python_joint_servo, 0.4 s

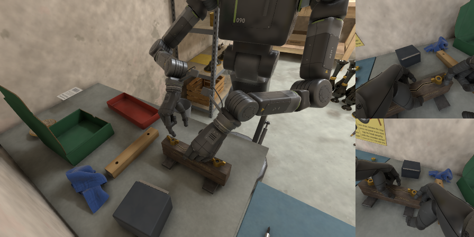R joints 39 33 -55 103 25 -62 73, 505 -71 902, 6 42 -91, 99 -12 1, 34, tips 15 13 124, 15 80 125, 6 44 74, -10 40 66, -21 39 59. L joints 33 12 -36 83 28 -57 44, 560 10 883, 0 -50 -87, -100 -1 0, 29, tips 15 -15 125, 15 -75 125, 6 -44 75, -10 -40 66, -22 -39 60. Torso joints 372. Base. Camera 876 224 1354, -59 -48 -65, -57 82 -8
right.servo_j([0.675, 0.572, -0.964, 1.802, 0.443, -1.078, 1.278])
right.gripper.move(0.034)
right.move_thumb(0.015, 0.013, 0.124)
right.move_index(0.015, 0.080, 0.125)
right.move_middle(0.006, 0.044, 0.074)
right.move_ring(-0.010, 0.040, 0.066)
right.move_little(-0.021, 0.039, 0.059)
left.servo_j([0.581, 0.205, -0.624, 1.442, 0.481, -1.002, 0.776])
left.gripper.move(0.029)
left.move_thumb(0.015, -0.015, 0.125)
left.move_index(0.015, -0.075, 0.125)
left.move_middle(0.006, -0.044, 0.075)
left.move_ring(-0.010, -0.040, 0.066)
left.move_little(-0.022, -0.039, 0.060)
torso.move(0.372)
base.move(0.000, 0.000, 0.000)

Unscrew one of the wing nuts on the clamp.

right.servo_j([0.671, 0.570, -0.965, 1.797, 0.438, -1.073, 1.279])
right.move_middle(0.006, 0.043, 0.074)
right.move_ring(-0.010, 0.040, 0.065)
right.move_little(-0.021, 0.039, 0.060)
left.servo_j([0.571, 0.201, -0.627, 1.419, 0.478, -0.973, 0.767])
left.gripper.move(0.011)
left.move_thumb(0.015, -0.025, 0.124)
left.move_index(0.016, -0.065, 0.125)
left.move_middle(0.006, -0.044, 0.073)
left.move_ring(-0.010, -0.040, 0.065)
left.move_little(-0.022, -0.039, 0.059)
